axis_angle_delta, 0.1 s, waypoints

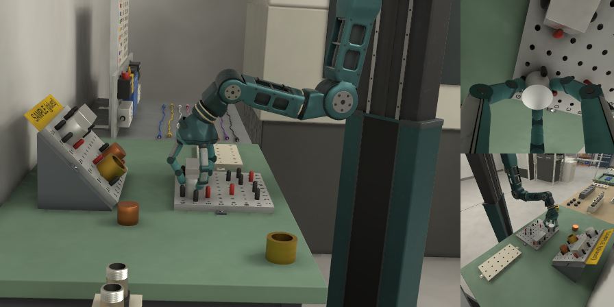R 390 -195 59, 0 0 -100, -64 77 0, 44, tips 0 -30 152, 26 15 152, -27 15 152. Base. Camera 1347 939 499, -66 -71 -24, -74 67 6

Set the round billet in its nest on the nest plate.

position: 0.0 0.0 0.5; gripper: 6.3; thumb: 0.0 -1.0 0.0; index: 0.9 0.5 0.0; middle: -0.8 0.5 0.0
base: 0.0 0.0 0.0
